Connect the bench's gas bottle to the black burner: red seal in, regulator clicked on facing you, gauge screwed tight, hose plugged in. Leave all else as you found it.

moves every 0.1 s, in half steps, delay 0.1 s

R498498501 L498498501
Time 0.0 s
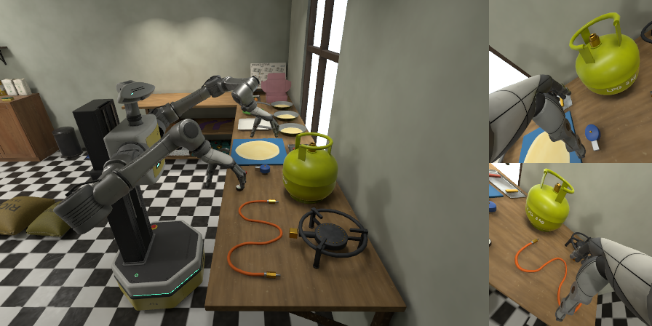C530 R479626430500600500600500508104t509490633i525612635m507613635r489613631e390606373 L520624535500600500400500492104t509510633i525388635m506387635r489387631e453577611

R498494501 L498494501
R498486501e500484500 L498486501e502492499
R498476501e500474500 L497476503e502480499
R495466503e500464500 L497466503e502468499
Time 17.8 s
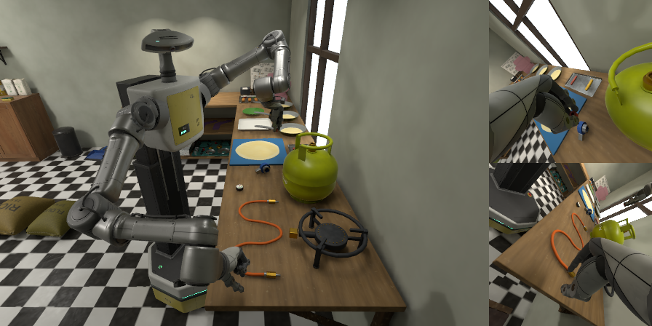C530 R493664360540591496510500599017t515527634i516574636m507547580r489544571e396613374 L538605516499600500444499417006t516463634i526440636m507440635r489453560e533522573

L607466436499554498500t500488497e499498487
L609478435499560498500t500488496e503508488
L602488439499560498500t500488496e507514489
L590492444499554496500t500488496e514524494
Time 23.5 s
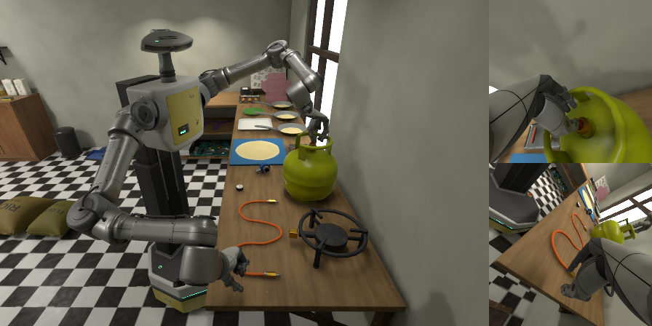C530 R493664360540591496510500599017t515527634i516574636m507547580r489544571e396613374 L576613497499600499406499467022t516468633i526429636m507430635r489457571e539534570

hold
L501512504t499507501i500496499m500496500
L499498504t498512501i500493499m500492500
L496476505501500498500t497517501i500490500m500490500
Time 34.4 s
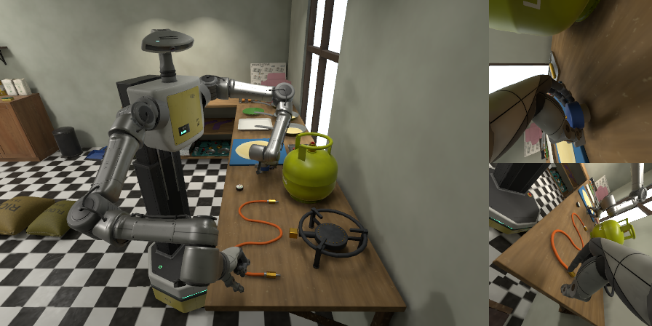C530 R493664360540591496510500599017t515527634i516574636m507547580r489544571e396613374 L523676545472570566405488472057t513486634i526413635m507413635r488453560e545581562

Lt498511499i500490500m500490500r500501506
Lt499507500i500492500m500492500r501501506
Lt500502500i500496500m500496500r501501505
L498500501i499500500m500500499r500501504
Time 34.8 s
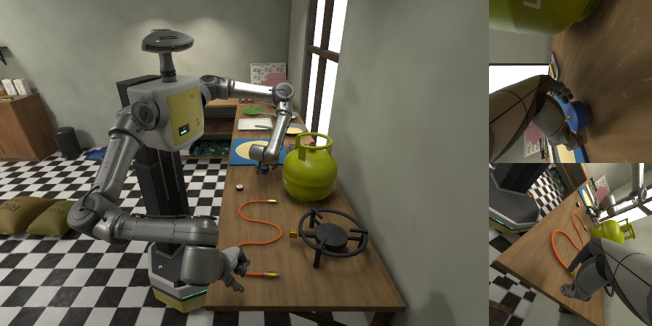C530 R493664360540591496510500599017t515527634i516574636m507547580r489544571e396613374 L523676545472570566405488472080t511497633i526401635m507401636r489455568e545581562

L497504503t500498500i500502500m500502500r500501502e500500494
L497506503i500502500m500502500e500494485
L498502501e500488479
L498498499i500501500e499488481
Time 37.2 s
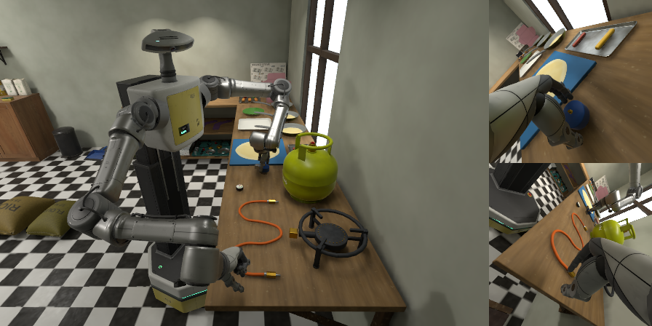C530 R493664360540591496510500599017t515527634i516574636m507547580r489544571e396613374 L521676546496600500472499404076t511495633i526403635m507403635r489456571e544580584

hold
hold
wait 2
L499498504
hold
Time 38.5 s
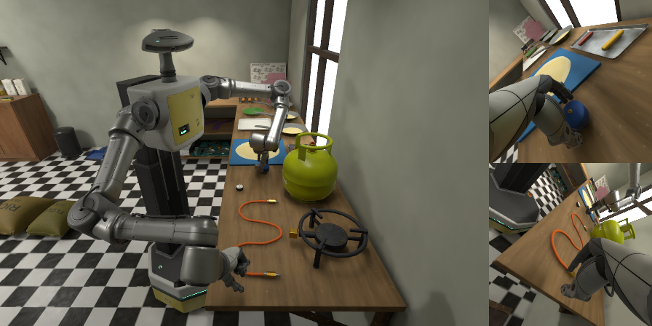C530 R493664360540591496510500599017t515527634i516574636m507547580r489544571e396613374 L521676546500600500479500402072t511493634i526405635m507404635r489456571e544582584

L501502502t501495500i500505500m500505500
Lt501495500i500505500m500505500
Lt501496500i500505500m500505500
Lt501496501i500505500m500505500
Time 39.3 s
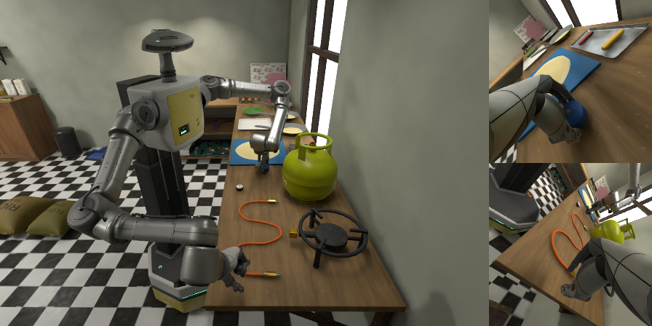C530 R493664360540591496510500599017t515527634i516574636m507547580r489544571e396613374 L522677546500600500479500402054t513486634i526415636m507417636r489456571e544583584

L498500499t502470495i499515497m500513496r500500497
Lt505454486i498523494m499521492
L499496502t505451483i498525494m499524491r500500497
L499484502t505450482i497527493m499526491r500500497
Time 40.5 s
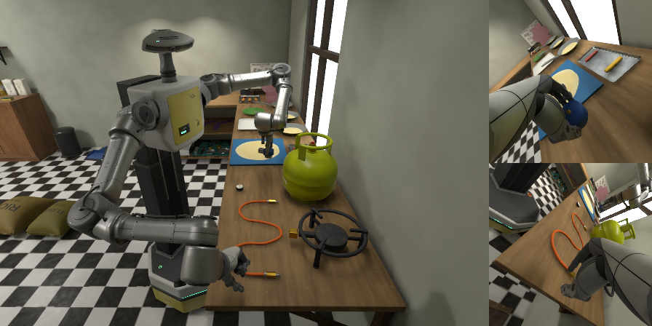C530 R493664360540591496510500599017t515527634i516574636m507547580r489544571e396613374 L528645540500600500483500401048t513483634i525418635m506419635r489455561e544561585

L538388461500492500500t505450481e481398472
L539386463500490500500t505450481e476402475
L539386463500490500500t505450481e470404473
L540386461500492500500t505450481e465404468
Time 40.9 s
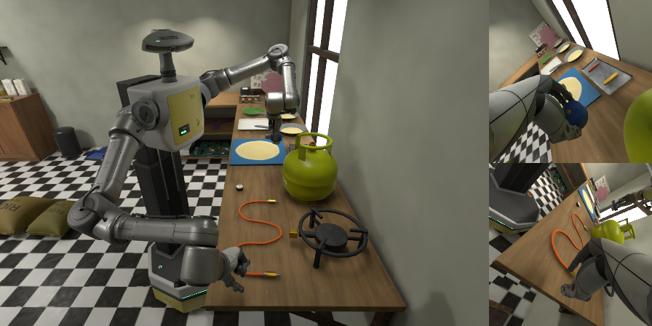C530 R493664360540591496510500599017t515527634i516574636m507547580r489544571e396613374 L536621531500600500491500400048t513483634i525418635m506419635r489453560e540538581

L540386461501492498500t505450481e461406462
L540386461501492498500t504450481e461418462
L539386463498492499500t504450481e463432463
L539386463498492499500t504450481e460434456
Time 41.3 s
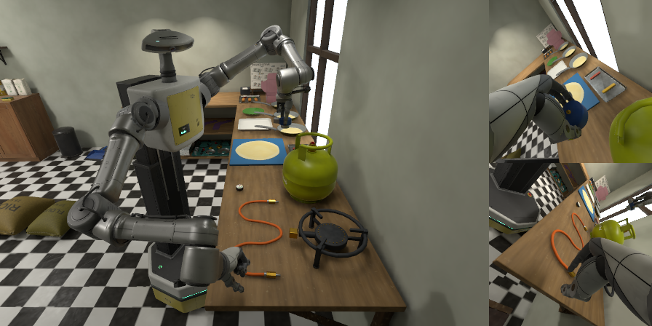C530 R493664360540591496510500599017t515527634i516574636m507547580r489544571e396613374 L545597522499600500497500400048t513483634i525418635m506419635r489453560e531518574

L539388463501492498500t504450481e464446451
L543390458501490498500t504450481e469460440
L547406451501490498500t504450481e475474427
L555464443501488498500t504450481e497508414
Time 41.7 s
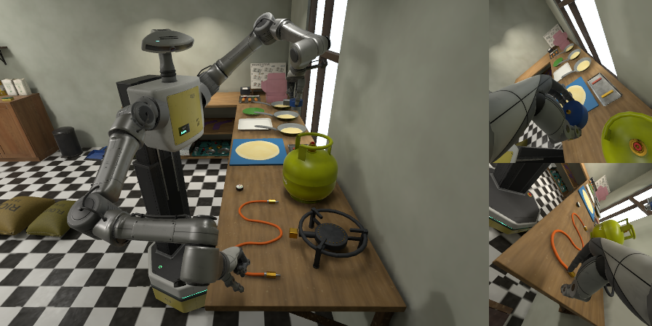C530 R493664360540591496510500599017t515527634i516574636m507547580r489544571e396613374 L555573513499600500504500400048t513483634i525418635m506419635r489453560e523506564

L562528440499488498500t504450481e521546408
L558580450499488498500t504450481e536570421
L544604460501490498500t504450481e536576437
L531602471501494498500t504450481e531572448
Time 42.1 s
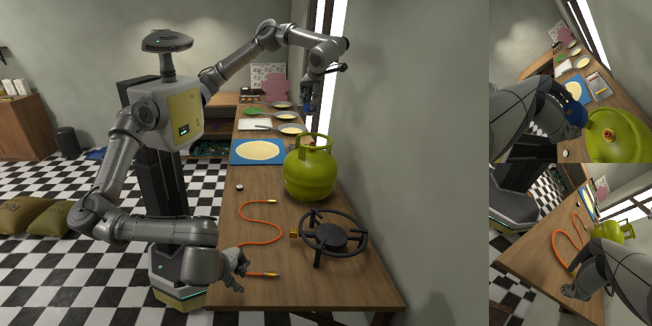C530 R494664360540591496510500599017t515527634i516574636m507547580r489544571e396613374 L567580500499600500513500401048t513483634i525418635m506419635r489453560e525513547

L522588479499496498500t503450481e524564457
L511568489t503450481
L503550497t503450481
L501526502t503450481
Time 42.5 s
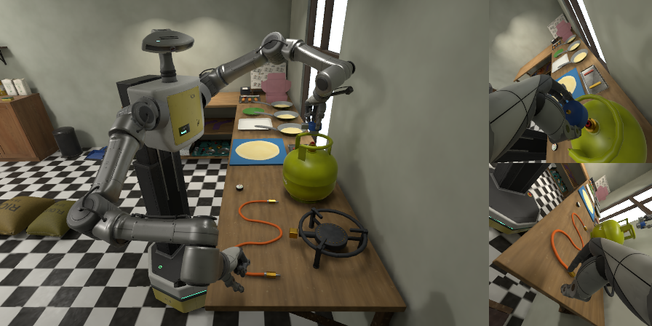C530 R493664360540591496510500599017t515527634i516574636m507547580r489544571e396613374 L571597495500600500516500401048t513483634i525418635m506419635r489453560e530525539

Lt503450481
L498500506500498500500t503450481
Lt503450481
L497498503t503450481
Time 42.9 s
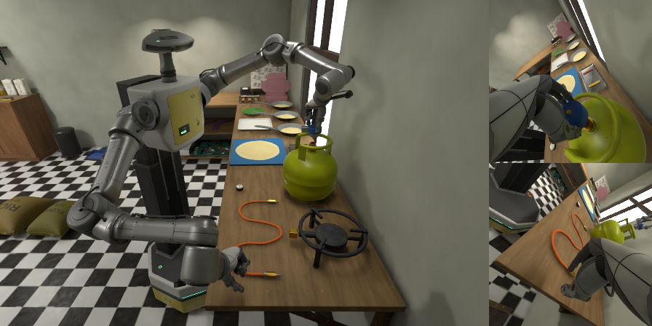C530 R493664360540591496510500599017t515527634i516574636m507547580r489544571e396613374 L572600495500600500517500401048t513483634i525418635m506419635r489453560e531527539

Lt503450481
Lt503450481
Lt503450481
L496496505t502450481
Lt502450481
Lt502450481
Lt502450481
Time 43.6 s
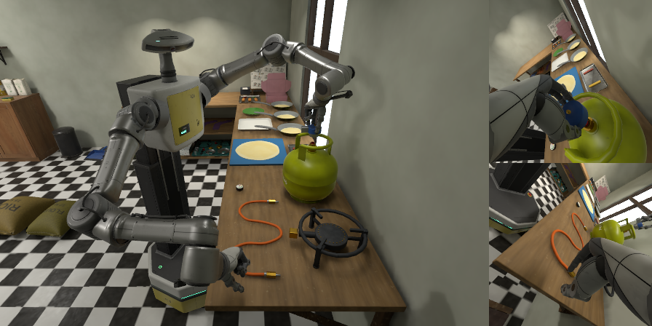C530 R493664360540591496510500599017t515527634i516574636m507547580r489544571e396613374 L571600495500600500517500401048t513483634i525418635m506419635r489453560e531527539

Lt502450481
L500502500504500501500t502450481
L499510496510500503500t502450481
L500520492517500505500t502450481
L499528487524502504500t502450481
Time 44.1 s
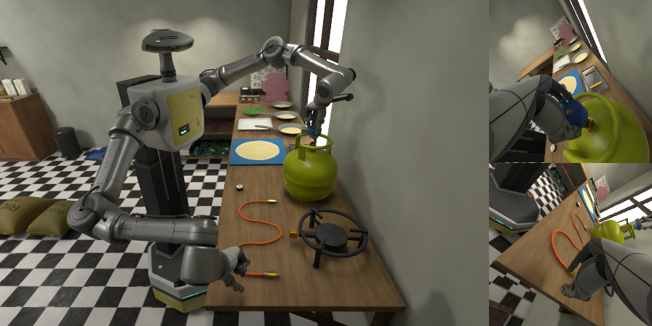C530 R493664360540591496510500599017t515527634i516574636m507547580r489544571e396613374 L572602495499600505517505402048t513483634i525418635m506419635r489453560e531529536

L499530487524502504500t502450481
L498526493516500502500t502450481e490544447
L497520503t502450481e496526470
L495512509t501450481e501514488
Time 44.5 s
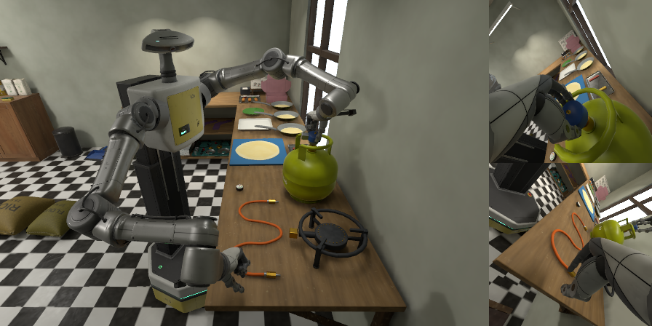C530 R494664360540591496510500599017t515527634i516574636m507547580r489544571e396613374 L572609492496598520516520403048t513483634i525418635m506419635r489453560e530539524

L496506513496500499500t501450481m501525491
L498502516490500499500t501450481
L498498516482500497500t501450481
L495498517474500495500t501449480m498524491
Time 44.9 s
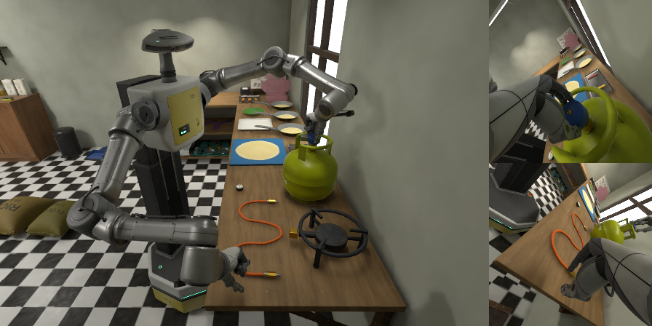C530 R493664360540591496510500599017t515527634i516574636m507547580r489544571e396613374 L572610494496599515516515402048t513483634i526418635m508419635r489453560e531537526

L496502515474500495500t501450480
L497506510482500499500t501450480
L496506505492500500500t501450481i497526493
Lt501450481
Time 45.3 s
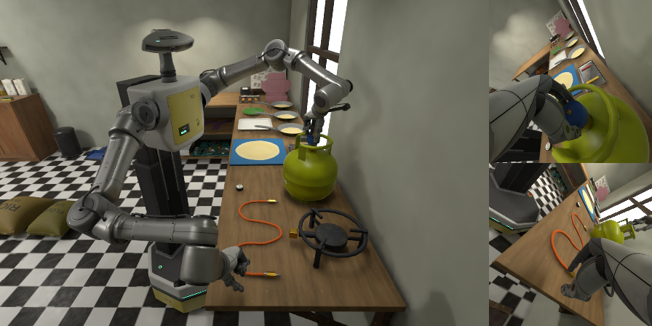C530 R493664360540591496510500599017t515527634i516574636m507547580r489544571e396613374 L571612495499600500516500401048t513483634i526418635m507419635r489453560e533531537

Lt501450481
Lt501450481
L499500504t501450481
L499502504t501450481
L499508504t501450481
L499514504t501450481
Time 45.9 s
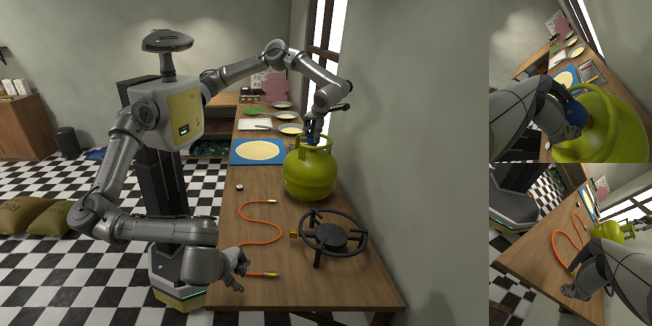C530 R493664360540591496510500599017t515527634i516574636m507547580r489544571e396613374 L571612495499600499516500401048t513483634i526418635m507419635r489453560e533531538

L499520504t501450481
L499524504t501450481
L499530504t506449481
L499532504t506449481
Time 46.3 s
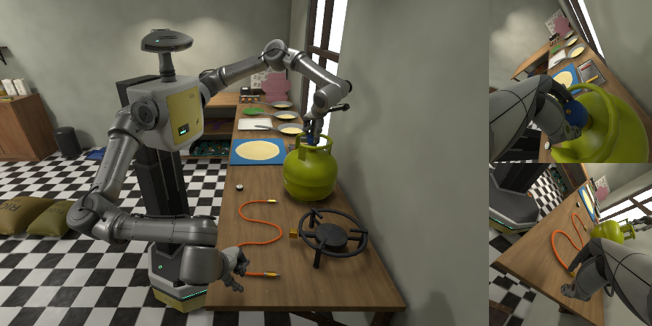C530 R493664360540591496510500599017t515527634i516574636m507547580r489544571e396613374 L571612495500600499516499401048t513483634i526419635m507419635r489453560e533532538

Lt506449481
L499530504t506449481
Lt506449481
Lt506449481
L499524504t506449481
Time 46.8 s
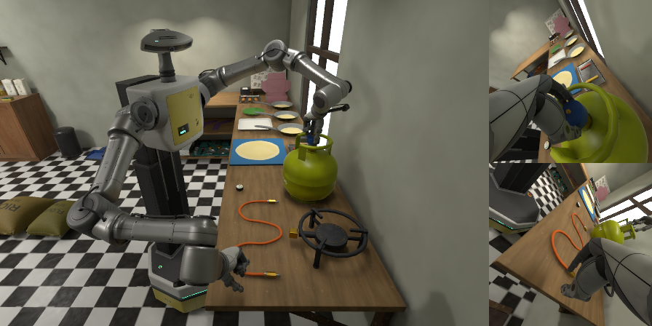C530 R493664360540591496510500599017t515527634i516574636m507547580r489544571e396613374 L571612495500600499516499401048t513483634i526419635m507419635r489453560e534532538

L499516504t506449481
L499506504500500500500t506449481
L497496503t506449481
L497492503t506449481
Lt506449481
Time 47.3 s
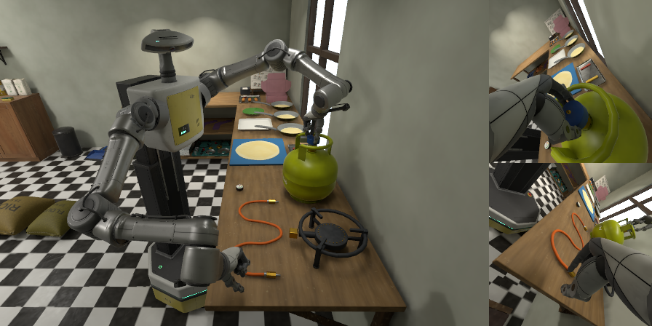C530 R494664360540591496510500599017t515527634i516574636m507547580r489544571e396613374 L571612495500600499516499401048t513483634i526418635m507419635r489453560e533532538

Lt506449481
Lt506449481
Lt506449481
L497496503t506449481
Lt506449481
Lt506449481
Lt506449481m499524491
Lt506449481
Lt506449481
Lt506449481
Lt506449481
L497498503t504463490i498519496m499518494
L499496504t501489499i499505499m500505499
Lt500501500i500499500m501500500
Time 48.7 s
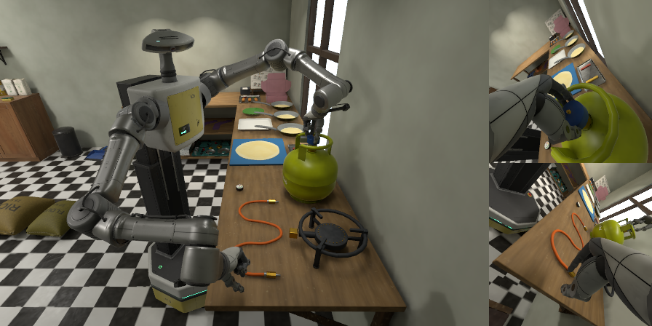C530 R493664360540591496510500599017t515527634i516574636m507547580r489544571e396613374 L571612495500600499516499401049t513484634i526418635m506419635r489453560e533531538

Lm500499500
Li500499500
Lt500499500m500499500
Lt500502500i500497500m500497500
Lt499506500i500493500m500493500r500502503
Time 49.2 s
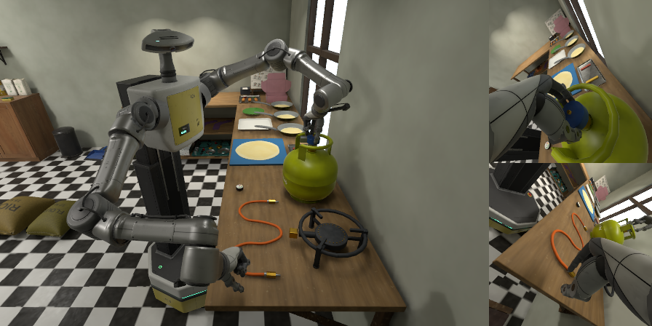C530 R493664360540591496510500599017t515527634i516574636m507547580r489544571e396613374 L571612495500600499516499401054t513486634i526416635m507416636r489453560e533531538

L499496504t499507500i500491500m500491500r500501505
L499482504i500491500m500491500r500501506
L495466505t500502500i500495500m500495500r500501506
L482446505i500499500m500499500r500501505
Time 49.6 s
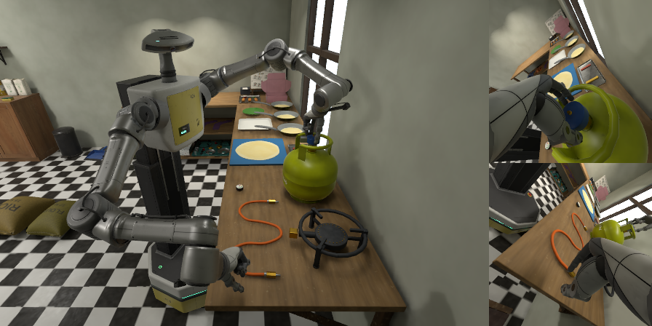C530 R493664360540591496510500599017t515527634i516574636m507547580r489544571e396613374 L571609495500600499516499401071t511493634i526405636m507406636r489455566e533529539

L461438508t500499500i500502500r500502504
L426454511500498500500r500501502
L396484515500490500500e485460523
L388520517499470502500e495482517
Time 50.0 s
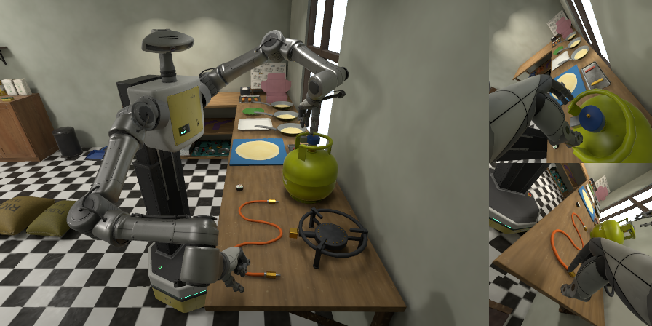C530 R493664360540591496510500599017t515527634i516574636m507547580r489544571e396613374 L563600496500600499517499401070t512492634i526406636m507406636r489457571e530522543

L392548514501450502500
L406566511501436502500
L416574512501428504500
L420576513499426504500
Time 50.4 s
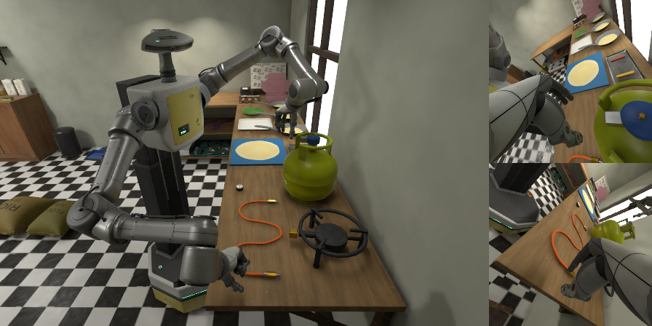C530 R493664360540591496510500599017t515527634i516574636m507547580r489544571e396613374 L538610499501600500553499415069t512492634i526407636m507406636r489457571e532522549

L418576513499426502500e531548538
L416576512499424502500e533554546
L418576511497424503500
L420576511497426503500
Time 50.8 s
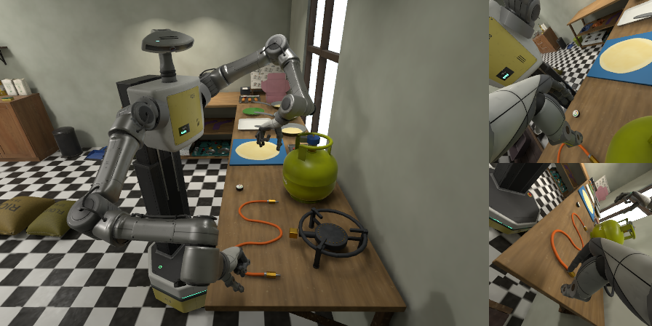C530 R493664360540591496510500599017t515527634i516574636m507547580r489544571e396613374 L523624500501600500586499449069t512492634i526407636m507406636r489457571e536529555

L420576511499426504500
L418576511499426502500
L420576513498424501500
L418578513498424501500
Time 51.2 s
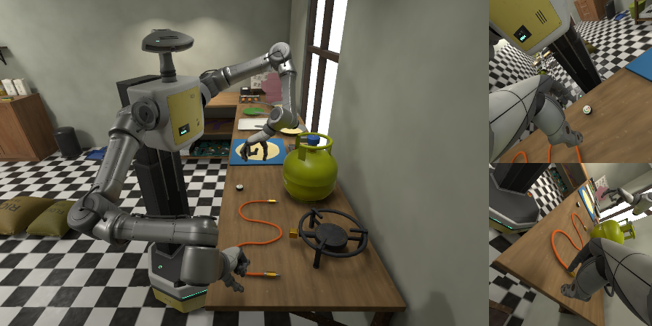C530 R493664360540591496510500599017t515527634i516574636m507547580r489544571e396613374 L504643502501600501600499508069t512492634i526407636m507406636r489457571e541539566

L424578512498430501500
L440580508498446501500
L459578505498462501500
L478566504498480501500
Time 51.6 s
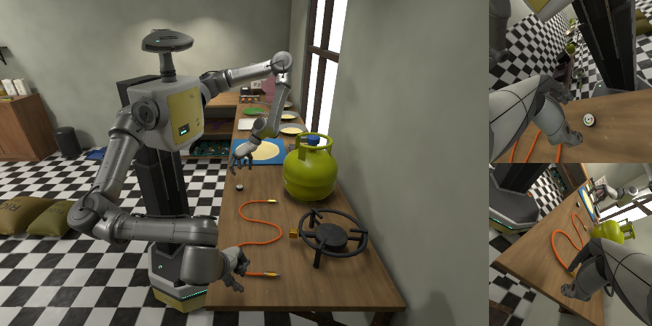C530 R493664360540591496510500599017t515527634i516574636m507547580r489544571e396613374 L490659504500600501586500551069t512492634i526407636m507406636r489457571e544551566

L491546504498492499500
L496524505498498499500
hold
hold
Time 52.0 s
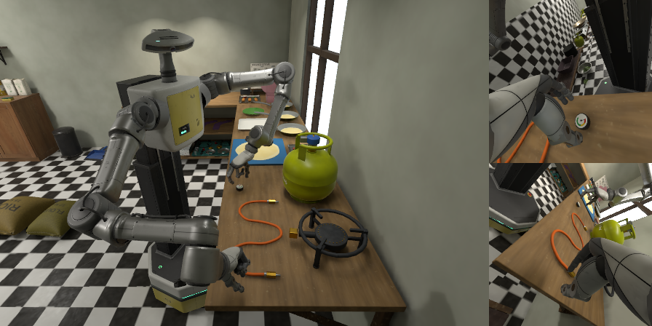C530 R494664360540591496510500599017t515527634i516574636m507547580r489544571e396613374 L488668504500600500582500557069t512492634i526407636m507406636r489457571e545557566

Lt500499500
L499506502t501496500i500504500m500504500
L499512502t501495500i500505500m500505500
L499516502t501495500i500505500m500505500
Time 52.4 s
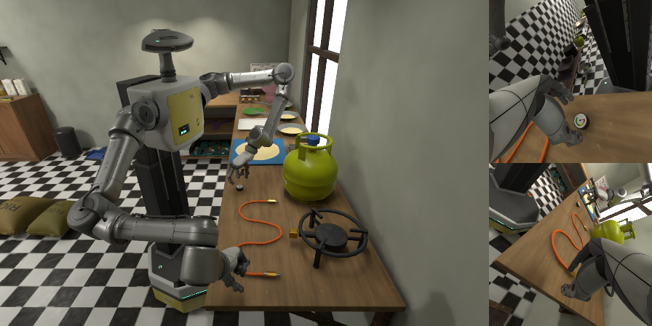C530 R493664360540591496510500599017t515527634i516574636m507547580r489544571e396613374 L488669504500600500583500557063t512489634i526410636m507409636r489457571e545559566

L500518500t501495500i500505500m500505500
L500524500t501496500m500505500
L499528502t500490500i499505500m500505499r500500499
L499526502t500500501i500501500m500501500r500500501
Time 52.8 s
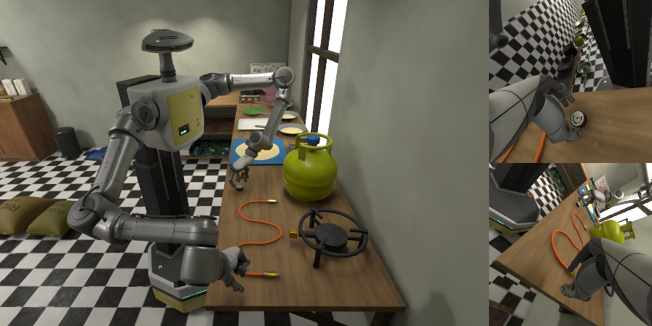C530 R493664360540591496510500599017t515527634i516574636m507547580r489544571e396613374 L488674504500600500583500556053t513484634i526415636m507415636r489457571e545562565

L499524502t500501500r500500501
L498520501i500499500m500499500
L498516501
L500510500
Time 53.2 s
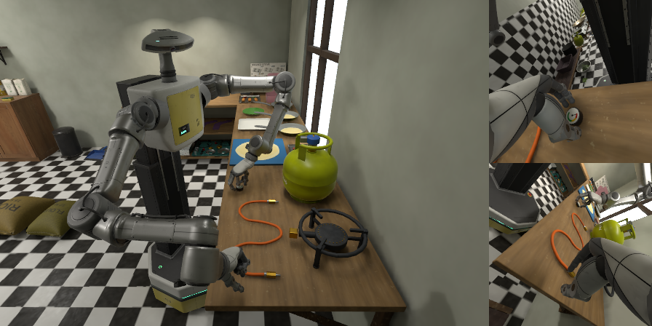C530 R493664360540591496510500599017t515527634i516574636m507547580r489544571e396613374 L488679504500600500583500556051t513483634i526416636m507415635r489457572e546568564

hold
hold
L499498504
Lt500498500i500502500m500502500
L499500502t501495500i500506500m500505500
